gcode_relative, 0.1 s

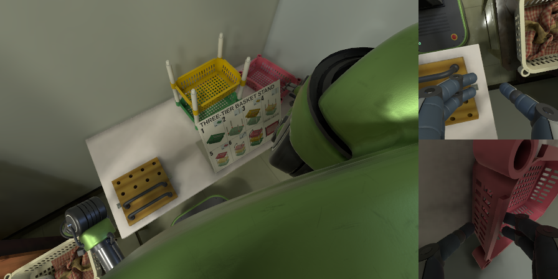R 427 -770 60, 70 -16 -69, 69 41 60, 38, tips 0 -28 145, 12 27 146, -12 27 147. L 290 320 154, 0 9 -100, 26 96 9, 33, tips 0 25 145, 12 -24 146, -12 -25 146. Base. Camera 83 -34 905, 35 -22 -91, -52 -85 0

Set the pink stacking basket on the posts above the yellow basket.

T1 G91 G1 X0.0 Y0.0 Z0.0 A0.0 B0.0 C0.0 S30.1
T1 M100 (thumb) 0.0 2.0 0.0
T1 M100 (index) 0.0 -2.0 0.0
T1 M100 (middle) 0.0 -2.5 0.0
T2 G91 G1 X0.0 Y0.0 Z0.0 A0.0 B0.0 C0.0 S32.7
